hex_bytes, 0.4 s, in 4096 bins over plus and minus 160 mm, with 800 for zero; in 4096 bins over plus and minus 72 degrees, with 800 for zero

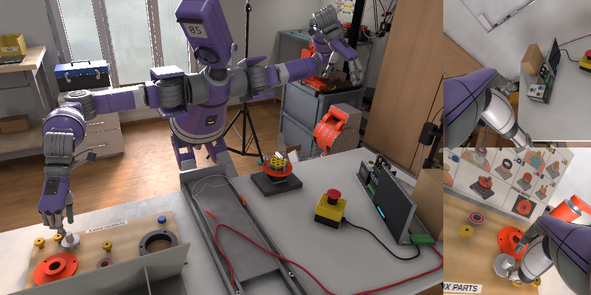R -430 607 630, 0 100 0, -1 0 -100, 18, tips 15 24 125, 15 70 125, 6 43 74, -10 40 67. L 427 353 1104, 0 100 0, -69 0 72, 96, tips 15 12 123, 21 -106 124, 4 -106 125, -13 -107 122. Base. Camera 688, -1 50 87, 100 1 0

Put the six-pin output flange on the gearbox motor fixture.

7FB84F89C800800800D12800800800800800800800800800800800800800800800800800800000800800800800800800800800800800800800800800800
